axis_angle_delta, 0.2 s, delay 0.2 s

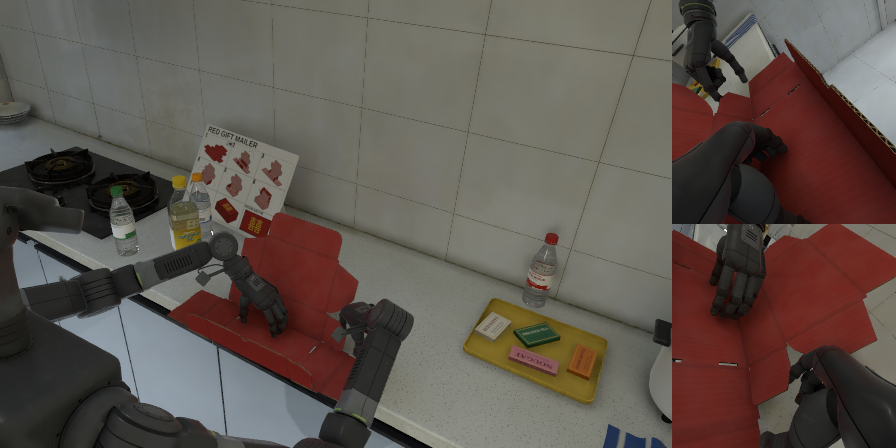R 611 -255 849, 14 16 -98, 60 77 21, 40, tips 15 10 124, 14 86 125, 7 43 74, -10 40 66, -21 39 59. L 569 -25 817, 2 -1 -100, -1 100 -1, 81, tips 15 2 125, 21 -92 126, 5 -96 125, -12 -98 122, -27 -97 106. Base. Camera -220 -642 1702, 76 40 -51, 49 -87 4

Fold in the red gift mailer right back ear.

right position: -5.4 2.2 -0.4; rotation: 0.01 0.07 -1.00 10.3; gripper: 3.9; thumb: 0.0 0.0 0.0; index: 0.2 -0.3 0.0; middle: 0.0 0.0 0.0; ring: 0.0 0.1 0.0; little: 0.0 0.0 0.0
left position: 0.0 0.1 -0.9; rotation: -0.13 -0.99 0.00 0.6; gripper: 6.6; thumb: 0.0 -0.8 0.1; index: 0.0 0.0 0.0; middle: -0.1 0.2 0.0; ring: 0.0 0.0 0.0; little: 0.0 -0.2 -0.1
base: 0.0 0.0 0.0
